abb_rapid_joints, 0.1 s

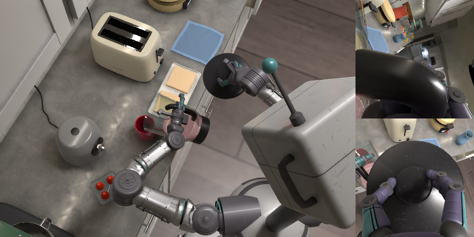R joints 149 -15 38 53 -22 -55 84, 434 70 421, 62 25 -74, 65 -70 30, 42, tips 0 -30 96, 8 20 96, -8 26 97. L joints 101 68 64 121 -24 40 92, 447 201 270, 96 -26 0, -10 -38 92, 0, tips 0 -4 90, 8 24 30, -8 26 29. Torso joints 456. Camera -180 317 1519, 40 -7 -92, -11 -99 3
T_ROB_R: MoveAbsJ [149.1,-14.8,38.0,52.5,-22.1,-54.5,83.8], vmax, fine, tool0;
T_ROB_R: g_MoveTo 41.5;
T_ROB_R: Set_thumb [0.0,-29.8,95.9];
T_ROB_R: Set_index [7.6,20.0,96.5];
T_ROB_R: Set_middle [-7.6,26.0,97.0];
T_ROB_L: MoveAbsJ [101.0,68.3,64.1,121.0,-24.2,39.9,91.7], vmax, fine, tool0;
T_ROB_L: g_MoveTo 0.0;
T_ROB_L: Set_thumb [0.0,-4.2,89.5];
T_ROB_L: Set_index [7.6,24.5,30.3];
T_ROB_L: Set_middle [-7.6,25.6,28.6];
Set_torso [455.6];

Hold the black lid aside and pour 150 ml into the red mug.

T_ROB_R: MoveAbsJ [149.4,-14.6,38.0,53.0,-22.1,-54.3,83.9], vmax, fine, tool0;
T_ROB_R: g_MoveTo 26.8;
T_ROB_R: Set_thumb [0.0,-10.7,92.3];
T_ROB_R: Set_index [7.6,6.6,92.8];
T_ROB_R: Set_middle [-7.6,7.8,92.9];
T_ROB_L: MoveAbsJ [101.6,68.4,64.2,121.1,-21.5,40.2,91.8], vmax, fine, tool0;
T_ROB_L: Set_thumb [0.0,-4.1,89.5];
T_ROB_L: Set_index [7.6,-8.0,13.2];
T_ROB_L: Set_middle [-7.6,-8.7,12.8];
